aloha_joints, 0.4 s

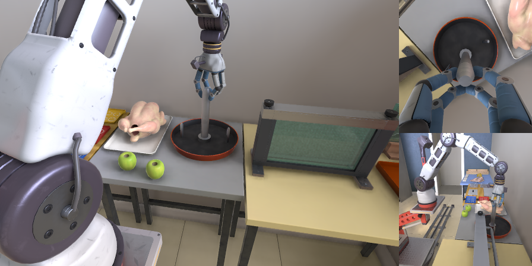R joints 16 35 88 0 57 -72, 870 -167 197, 0 0 -100, 55 83 0, 22, tips 17 -19 145, 18 19 145, -18 5 141, -18 -5 140. Torso joints 414. Base. Camera 116 -235 520, 83 11 -55, 15 -99 3
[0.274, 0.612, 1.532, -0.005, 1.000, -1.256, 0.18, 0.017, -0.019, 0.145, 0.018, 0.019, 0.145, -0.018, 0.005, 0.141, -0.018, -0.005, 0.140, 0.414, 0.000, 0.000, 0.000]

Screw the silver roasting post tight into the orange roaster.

[0.280, 0.610, 1.536, 0.001, 0.999, -1.119, 0.06, 0.018, 0.014, 0.127, 0.018, -0.027, 0.115, -0.018, -0.025, 0.119, -0.018, 0.024, 0.120, 0.414, 0.000, 0.000, 0.000]
